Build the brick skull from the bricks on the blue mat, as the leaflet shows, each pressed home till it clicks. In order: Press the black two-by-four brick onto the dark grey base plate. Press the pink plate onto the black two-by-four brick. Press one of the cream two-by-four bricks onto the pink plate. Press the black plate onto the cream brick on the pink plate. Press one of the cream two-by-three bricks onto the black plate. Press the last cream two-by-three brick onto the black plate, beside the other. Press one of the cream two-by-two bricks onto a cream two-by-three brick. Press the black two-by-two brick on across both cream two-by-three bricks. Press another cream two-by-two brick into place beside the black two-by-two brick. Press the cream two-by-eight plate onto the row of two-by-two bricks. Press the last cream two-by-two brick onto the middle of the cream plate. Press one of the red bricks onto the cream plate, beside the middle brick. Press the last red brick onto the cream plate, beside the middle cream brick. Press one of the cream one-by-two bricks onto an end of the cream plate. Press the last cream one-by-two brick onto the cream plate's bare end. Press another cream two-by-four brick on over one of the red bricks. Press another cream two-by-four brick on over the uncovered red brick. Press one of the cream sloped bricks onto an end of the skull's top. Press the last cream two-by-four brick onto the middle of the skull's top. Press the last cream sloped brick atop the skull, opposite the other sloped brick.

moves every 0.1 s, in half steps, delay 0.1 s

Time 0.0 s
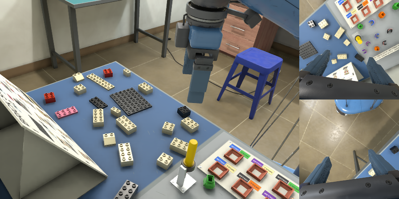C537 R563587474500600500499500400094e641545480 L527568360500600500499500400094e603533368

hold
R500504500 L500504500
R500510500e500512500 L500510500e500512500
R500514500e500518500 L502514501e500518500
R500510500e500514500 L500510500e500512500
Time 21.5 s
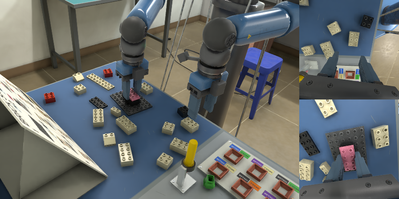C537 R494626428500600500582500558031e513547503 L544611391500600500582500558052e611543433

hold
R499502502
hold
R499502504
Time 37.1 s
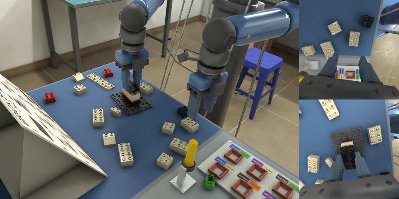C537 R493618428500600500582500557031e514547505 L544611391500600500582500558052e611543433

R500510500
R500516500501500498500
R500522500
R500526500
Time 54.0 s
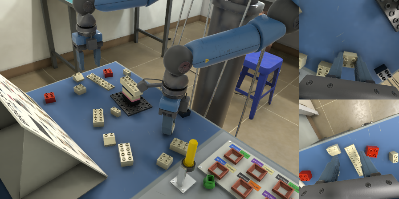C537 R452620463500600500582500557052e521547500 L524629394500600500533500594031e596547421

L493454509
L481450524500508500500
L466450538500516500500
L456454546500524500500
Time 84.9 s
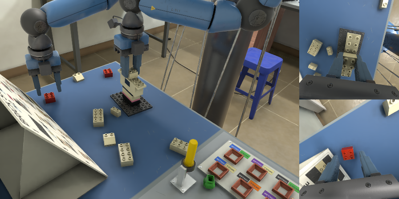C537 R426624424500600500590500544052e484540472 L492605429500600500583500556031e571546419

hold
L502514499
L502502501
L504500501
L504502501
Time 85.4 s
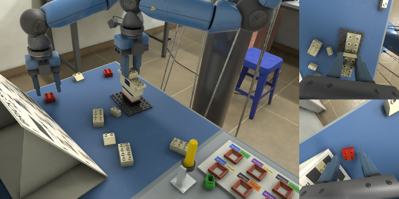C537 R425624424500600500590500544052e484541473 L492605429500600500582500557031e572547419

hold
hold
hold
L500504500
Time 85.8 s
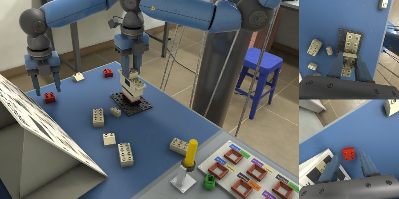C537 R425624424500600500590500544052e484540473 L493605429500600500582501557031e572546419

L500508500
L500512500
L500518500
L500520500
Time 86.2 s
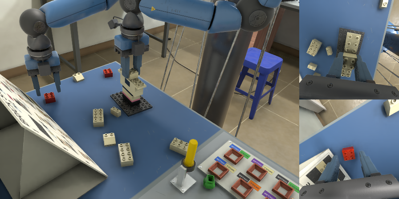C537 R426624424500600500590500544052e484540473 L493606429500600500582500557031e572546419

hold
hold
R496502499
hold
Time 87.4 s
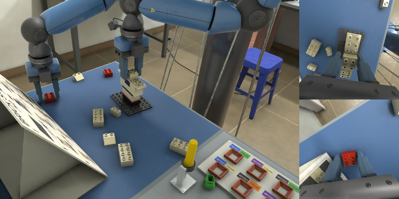C537 R425631424500600500590500544042e481539471 L493606429500600499582500557042e572546419

hold
hold
R500500500500500500460
R502500501500500500460
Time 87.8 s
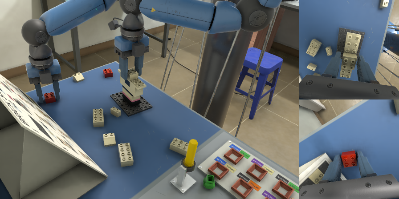C537 R425631424500600500590500544042e481539471 L493606429500600499582500557042e572546419

R502500501500500500460
hold
hold
R500500500500500500469
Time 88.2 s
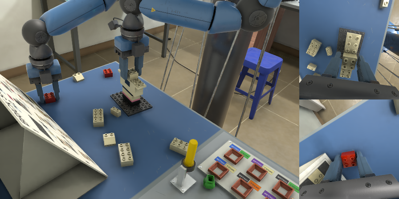C537 R425631424500600500590500544031e481539471 L493606429500600499582500557042e572546419

R500498500 L500498500
R500484500 L500486500
R502470501 L503472497500498500500
R514456502 L513468483500494500500
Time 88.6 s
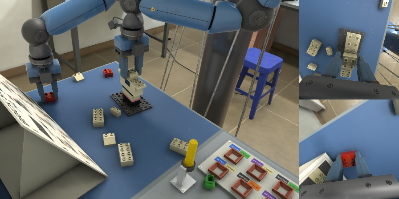C537 R425629424500600499590500544031e483540472 L493604429500600500582500557042e572546419

R530446504 L527474464500492500510
R555444510 L543494444500488500500
R578446512502498501500 L556514427500484500500
R590448513502494499500 L561524420500484500500
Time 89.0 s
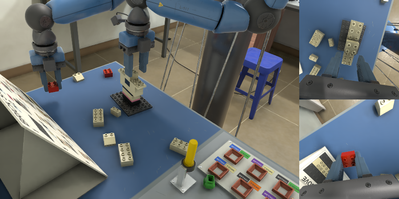C537 R434618426500600500590501544031e495545480 L500601419500600500578500563051e581547418

R594452514501494498500 L561528420500484500500
R596456515501494498500 L556530420500484500500
R596460515501494498500 L556532422498482499500
R596462515501494498500 L556534422498482499500
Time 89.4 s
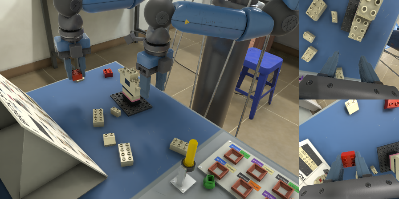C537 R454607429499600500588500548031e508547491 L513607402500600501569500572052e592547419

R596462515501492498500 L558536421498484499500
R597464516500492500500 L556540420498484499500
R597468516498494499500 L555542426498484499500
R587478515499494498500 L545542436498484499500
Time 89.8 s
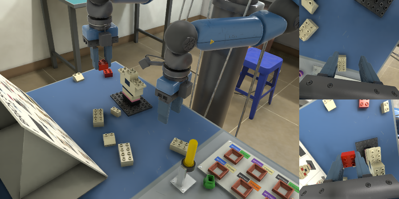C537 R475599432499600500585501552031e516547503 L525615385500600500559500581052e595547423

R571488512501494498500 L535540450500484500500
R548502508501496498500 L521532469500486500500
R526510503501496498500 L509524484498488499500
R510510501 L502512492
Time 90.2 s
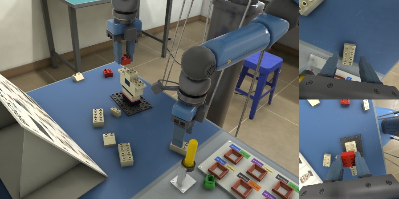C537 R488597435500600500583500556031e517546509 L532623376500600501550499587052e594547423

hold
L500500500
hold
hold
R500504500
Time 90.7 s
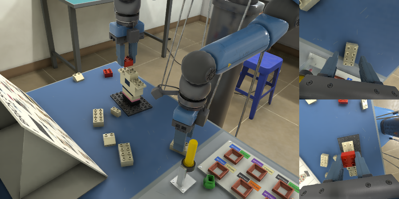C537 R489598435500600500583500556031e517546509 L532624375500600500548500588052e594547423

R499510502500498500500
R499520502
R500526500
R502522499
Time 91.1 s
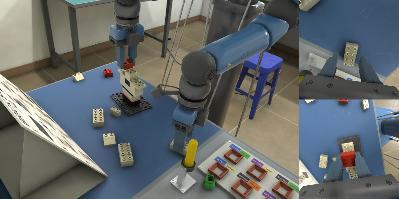C537 R489602435500600500582500557031e517546510 L532624375500600500548500588052e594547423

R502516499
R501510498
R501508498
R500510500
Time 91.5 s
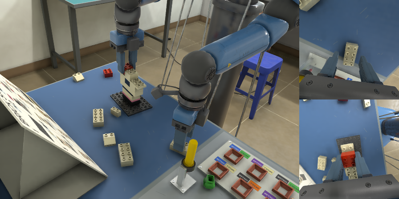C537 R489605435500600500582500557031e517546509 L532624375500600500548500588052e594547423

R500512500
R500518500
R500520500
hold
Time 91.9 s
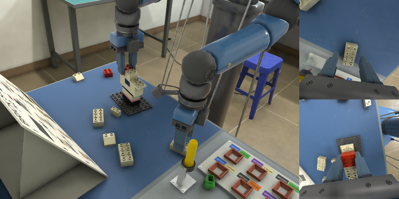C537 R489606435500600500582500557031e517546509 L532624375500600500548500588052e594547423

hold
R500510500500500500510
R500504500500500500511
R500502500
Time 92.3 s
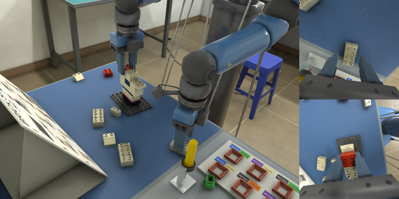C537 R489606435500600500582500557031e517546510 L532624375500600500548500588052e594547423

hold
hold
R500496500
R500484500
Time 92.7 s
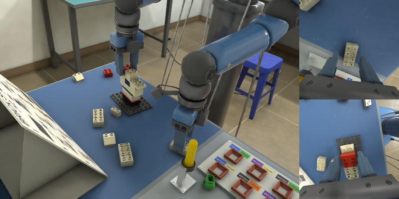C537 R489606435500600500582500557042e517546510 L532624375500600500548500588052e594547423

R499472504
R491472518500504500500
R479480538500506500510
R466504561500508500500
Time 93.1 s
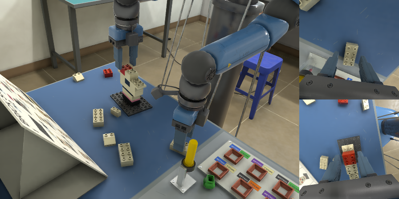C537 R486601439500600500584500555042e519546512 L532624375500600500548500588052e594547423

R456528575500512500500
R454542580502512501500
R455548578501512502500
R455554577501512502500
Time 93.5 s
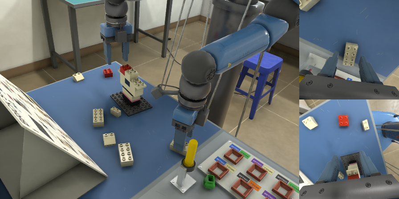C537 R477609455500600500588500548052e529543515 L532624375500600500548500588052e594547423

R458556573502512501500
R466554561500512500500
R472550546499512502500
R482540528501510502500
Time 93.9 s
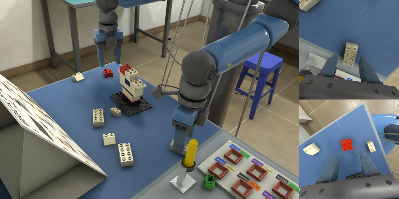C537 R469620468501600499592500539052e535543509 L532624375500600500548500588052e594547423

R492528514502506501500
R498514506502504501500
hold
hold
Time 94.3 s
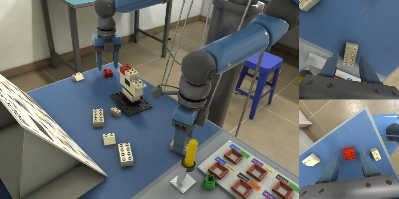C537 R468624470500600500593500536052e535543508 L532624375500600500548500588052e594547423

hold
R500510500
R500520500500500500490
R498526499
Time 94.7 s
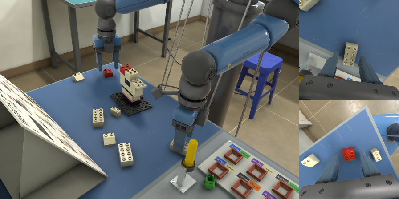C537 R468626470500600500593500536052e534544508 L532624375500600500548500588052e594547423

R498526499
R500522500
R500516500
hold
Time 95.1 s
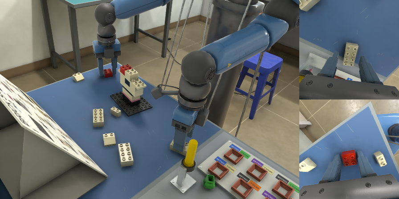C537 R468631470500600500593500536042e533544507 L532624375500600500548500588052e594547423

hold
R500500500500500500460
R502500501500500500460
R500500500500500500460
hold
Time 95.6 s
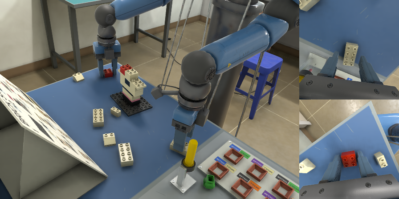C537 R468631470500600500593500536042e533544507 L532624375500600500548500588052e594547423

hold
R500498500500500500469
R500496500
R502484501
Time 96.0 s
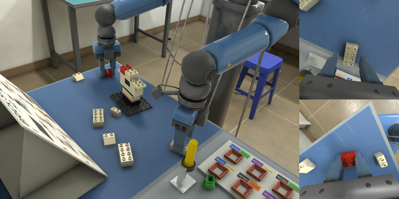C537 R468631470500600500593500536031e533544507 L532624375500600500548500588052e594547423

R502468501
R502450499500498500500
R504434493500496500500
R512418481500494500500
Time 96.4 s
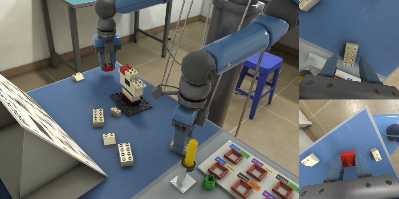C537 R468621469500600500593500537031e535543509 L532624375500600500548500588052e594547423

R523410465500492500500
R532418447498490499500
R540430432499490498500
R547444422501492498500
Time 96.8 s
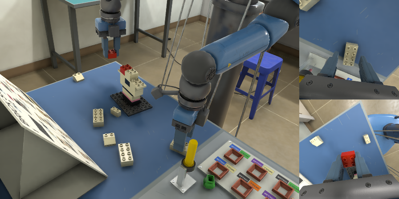C537 R475603459499600500590501544031e532543515 L532624375500600500548500588052e594547423

R552454415501492498500
R553464411498492499500
R553472409498492499500
R556480408499490498500
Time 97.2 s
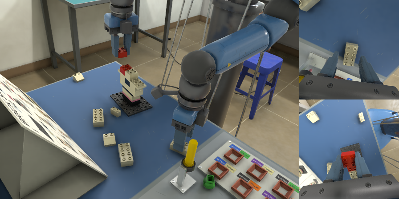C537 R486595440499600500587501549031e519545513 L532624375500600500548500588052e594547423

R556488408501490498500
R548504420501492498500
R539518438499492498500
R523524463498492499500
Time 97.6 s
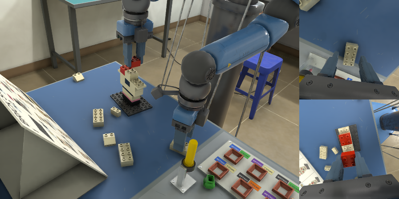C537 R497595424500600500584500555031e513547501 L532624375500600500548500588052e594547423

R511522484
R503514497500498500500
hold
hold
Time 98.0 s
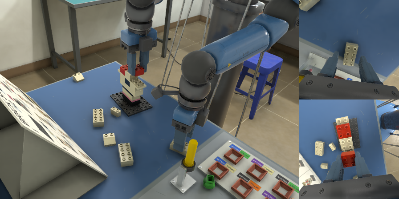C537 R498598422500600500582500557031e512547500 L532624375500600500548500588052e594547423

hold
R501504496
R501510496
R501520498
R500526500
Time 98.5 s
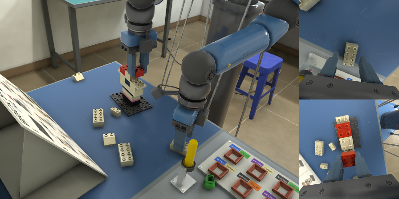C537 R498600421500600500582500557031e512547500 L532624375500600500548500588052e594547423

R499522502
R499516504
R499510502
R500508500
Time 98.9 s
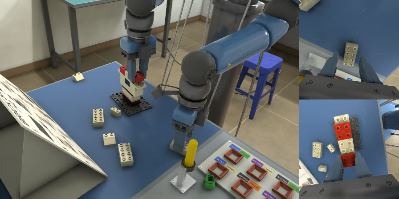C537 R498604421500600500582500557031e512547500 L532624375500600500548500588052e594547423

R500510500
R500512500
R500516500
R500518500
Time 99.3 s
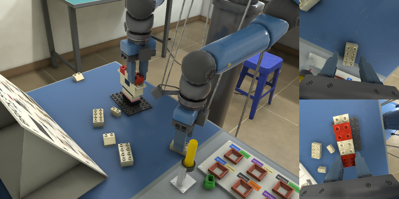C537 R498606421500600500582500557031e512547500 L532624375500600500548500588052e594547423

R500518500
hold
hold
R500510500498498499510
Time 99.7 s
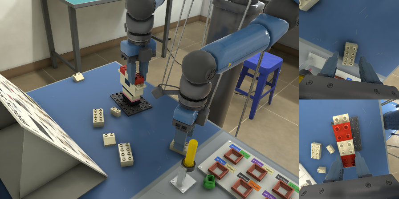C537 R498606421500600500582500557031e512547500 L533624375500600500548500588052e594547423

R500504500498498499511
R500502500
R500500500
R502498501500500500500
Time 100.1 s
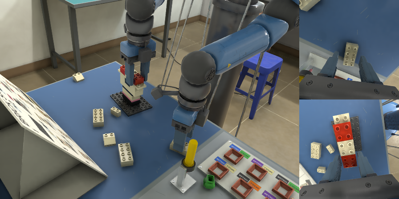C537 R498606421500600500582500557042e512547500 L532624375500600500548500588052e594547423

R502496501
R500482500
R499468504500504500500
R494460519500516500500
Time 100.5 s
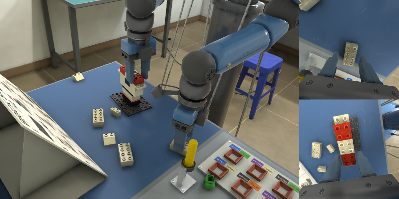C537 R498603422500600500583500556042e512547500 L532624375500600500548500588052e594547423

R488460540500530500510
R481474572500546500500
R477494595500558500500
R476512605500562500500
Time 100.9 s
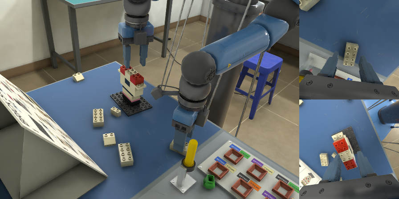C537 R494597436500600500596500527044e516546513 L532624375500600500548500588052e594547423

R476524604500562500500
R476538597500562500500
R475550593502562501500
R478560585502562501500
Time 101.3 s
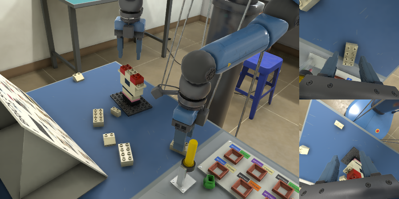C537 R489605458501600500598499480052e530540526 L532624375500600500548500588052e594547423

R482568576502562501500
R485570558499562502500
R489566538499560502500
R494550521502550501500
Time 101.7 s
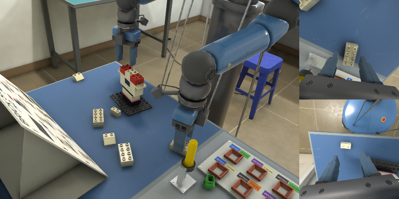C537 R485620471500600499578499437052e542538523 L532624375500600500548500588052e594547423

R495532509502538501500
R499514502500522500500
R500504500
hold
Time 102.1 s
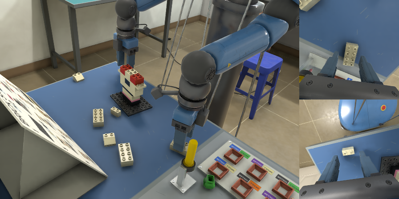C537 R485624472500600500565499424052e542538521 L532624375500600500548500588052e594547423

hold
R500508500
R500518500502502501490
R500526500
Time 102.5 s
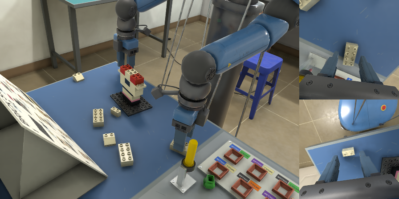C537 R485626472500600500565500424052e541538521 L532624375500600500548500588052e594547423

R500528500
R500522500
R500514500498500499460
R499506502500500500460
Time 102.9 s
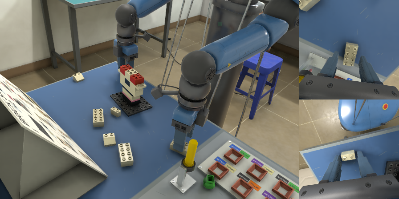C537 R485631472500600500564500423031e540539520 L532624375500600500548500588052e594547423

R500502500499500502469
hold
R500500500
R500488500
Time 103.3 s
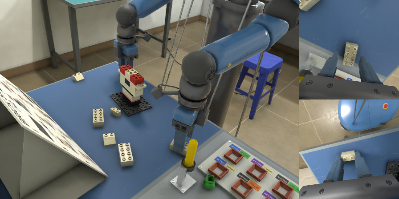C537 R485631472500600500564500423031e540539520 L532624375500600500548500588052e594547423

R502472499
R509454492
R516442482500496500500
R529436465501484498500
